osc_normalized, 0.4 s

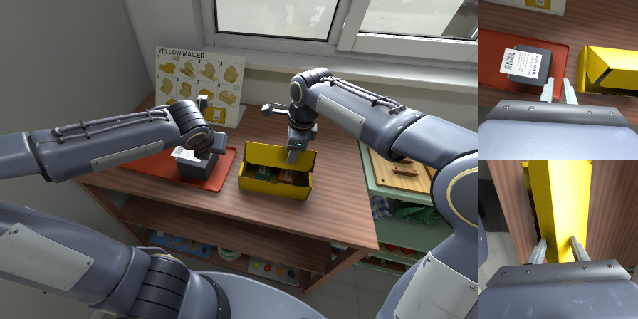R 496 11 164, 12 2 -99, 98 12 12, 49. L 427 236 168, 53 7 -85, 13 -99 0, 18. Base. Head 18 48. Camera 47 26 598, 63 21 -74, 32 -95 0

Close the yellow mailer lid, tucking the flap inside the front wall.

[-0.091, -0.008, -0.151, 0.041, -0.325, 0.000, 0.17, 0.000, 0.000, 0.000, 0.000, 0.000, 0.000, 0.68, 0.000, 0.000, 0.000, 0.000, 0.000]
